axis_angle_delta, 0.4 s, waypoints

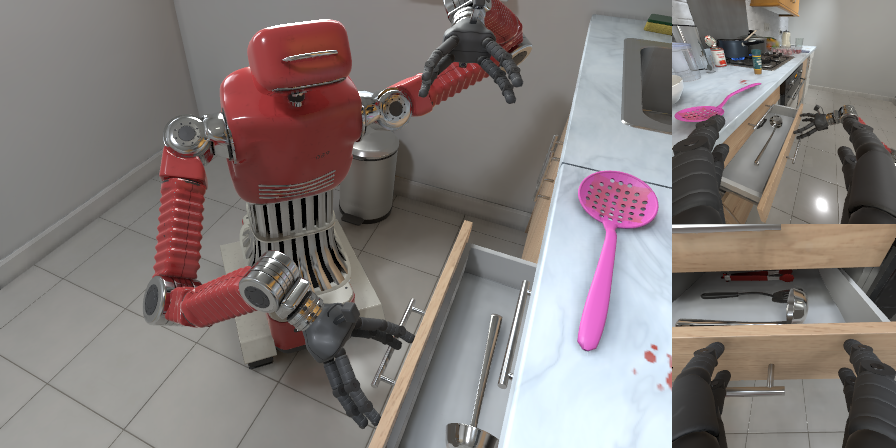R 759 -20 692, 60 60 -53, 71 -71 0, 126, tips 19 -74 146, 18 75 146, -18 74 147, -18 -74 147. L 466 238 1009, 85 -43 -30, -45 -89 1, 126, tips 18 74 147, 18 -74 147, -18 -74 147, -18 74 147. Camera 1083 -212 1342, -71 24 -67, 32 95 0

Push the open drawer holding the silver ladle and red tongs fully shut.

right position: 6.8 6.9 0.0; rotation: 0.69 -0.11 -0.71 0.2; gripper: 11.8; thumb: 0.0 0.2 0.1; index: 0.0 -0.4 0.2
left position: 0.0 0.0 0.0; rotation: -0.27 -0.69 -0.67 0.1
